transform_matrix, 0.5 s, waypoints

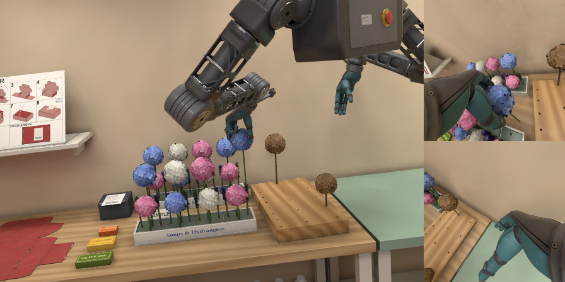R 250 -395 340, -25 49 -83, 77 -43 -48, 96, tips 15 -12 123, 21 106 124, 4 106 125, -13 107 122. L 401 32 288, 1 -2 -100, -100 1 -1, 63, tips 15 -8 125, 24 -87 125, 6 -85 125, -10 -40 64. Base. Camera -634 1067 617, 74 -64 -21, -67 -74 -11
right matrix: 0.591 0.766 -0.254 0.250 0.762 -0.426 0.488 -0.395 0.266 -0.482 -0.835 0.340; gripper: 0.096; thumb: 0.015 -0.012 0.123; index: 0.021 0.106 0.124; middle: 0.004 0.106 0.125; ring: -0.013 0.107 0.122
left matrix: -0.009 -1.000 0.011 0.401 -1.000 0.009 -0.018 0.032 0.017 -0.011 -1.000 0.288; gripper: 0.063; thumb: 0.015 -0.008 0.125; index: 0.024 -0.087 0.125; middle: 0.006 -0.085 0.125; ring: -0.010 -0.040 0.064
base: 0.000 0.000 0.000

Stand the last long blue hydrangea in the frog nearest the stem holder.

right matrix: 0.591 0.766 -0.254 0.250 0.762 -0.426 0.488 -0.395 0.265 -0.482 -0.835 0.340
left matrix: 0.070 -0.997 0.020 0.417 -0.997 -0.070 -0.016 0.079 0.017 -0.018 -1.000 0.273; gripper: 0.048; thumb: 0.015 -0.012 0.125; index: 0.024 -0.085 0.126; middle: 0.006 -0.082 0.125
